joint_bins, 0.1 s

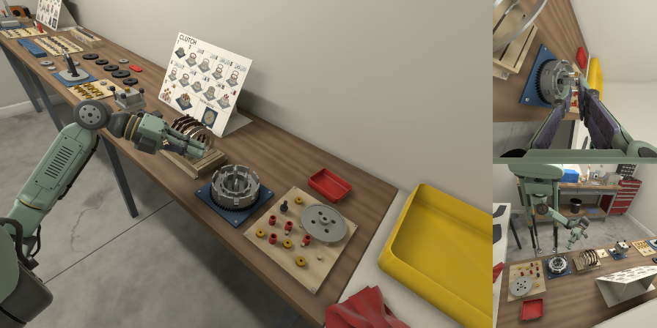R joints -107 48 61 123 77 77 -49, 623 199 140, 72 -57 -40, 22 -36 91, 11. Torso joints 619. Base. Camera 378 -246 547, 52 54 -66, 76 -64 8

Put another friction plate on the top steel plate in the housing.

135 149 123 116 129 140 142 24 128 128 128 128
